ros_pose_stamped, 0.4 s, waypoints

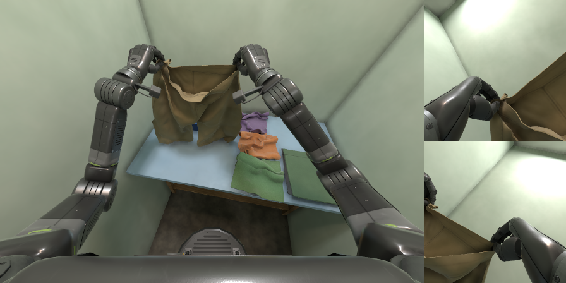R 579 -83 462, 82 28 -49, 47 16 87, 0, tips 11 50 120, 21 51 124, 4 57 127, -12 50 122, -28 51 109. L 624 190 449, 84 -22 -49, -47 13 -87, 0, tips 15 -47 121, 20 -60 126, 4 -57 125, -12 -52 122, -28 -54 110. Base. Head 0 50. Camera 71 0 666, 64 0 -77, 0 -100 0
right_pose: {position: {x: 0.5785, y: -0.0831, z: 0.4618}, orientation: {x: 0.502, y: 0.704, z: 0.409, w: 0.291}}
right_gripper: {position: 0.0000}
right_thumb: {thumb_x: 0.0107, thumb_y: 0.0501, thumb_z: 0.1201}
right_index: {index_x: 0.0211, index_y: 0.0514, index_z: 0.1243}
right_middle: {middle_x: 0.0036, middle_y: 0.0575, middle_z: 0.1268}
right_ring: {ring_x: -0.0123, ring_y: 0.0496, ring_z: 0.1217}
right_little: {little_x: -0.0277, little_y: 0.0513, little_z: 0.1094}
left_pose: {position: {x: 0.6235, y: 0.1898, z: 0.4493}, orientation: {x: -0.526, y: 0.685, z: -0.399, w: 0.309}}
left_gripper: {position: 0.0000}
left_thumb: {thumb_x: 0.0150, thumb_y: -0.0465, thumb_z: 0.1212}
left_index: {index_x: 0.0196, index_y: -0.0599, index_z: 0.1259}
left_middle: {middle_x: 0.0035, middle_y: -0.0569, middle_z: 0.1251}
left_ring: {ring_x: -0.0124, ring_y: -0.0519, ring_z: 0.1219}
left_little: {little_x: -0.0278, little_y: -0.0536, little_z: 0.1096}
base: {forward: 0.0000, left: 0.0000, turn_left: 0.000}
head: {pan: 0.002, tilt: 0.873}

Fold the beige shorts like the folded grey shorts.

right_pose: {position: {x: 0.5917, y: -0.0993, z: 0.5095}, orientation: {x: 0.504, y: 0.671, z: 0.435, w: 0.325}}
right_thumb: {thumb_x: 0.0192, thumb_y: 0.0713, thumb_z: 0.1086}
right_index: {index_x: 0.0195, index_y: 0.0370, index_z: 0.1173}
right_middle: {middle_x: 0.0046, middle_y: 0.0461, middle_z: 0.1201}
right_ring: {ring_x: -0.0123, ring_y: 0.0499, ring_z: 0.1217}
right_little: {little_x: -0.0276, little_y: 0.0513, little_z: 0.1094}
left_pose: {position: {x: 0.6446, y: 0.1938, z: 0.5064}, orientation: {x: -0.518, y: 0.660, z: -0.428, w: 0.336}}
left_thumb: {thumb_x: 0.0193, thumb_y: -0.0699, thumb_z: 0.1084}
left_index: {index_x: 0.0196, index_y: -0.0379, index_z: 0.1169}
left_middle: {middle_x: 0.0045, middle_y: -0.0480, middle_z: 0.1209}
left_ring: {ring_x: -0.0124, ring_y: -0.0514, ring_z: 0.1218}
left_little: {little_x: -0.0279, little_y: -0.0535, little_z: 0.1096}
base: {forward: -0.0001, left: -0.0002, turn_left: 0.000}
head: {pan: 0.004, tilt: 0.873}
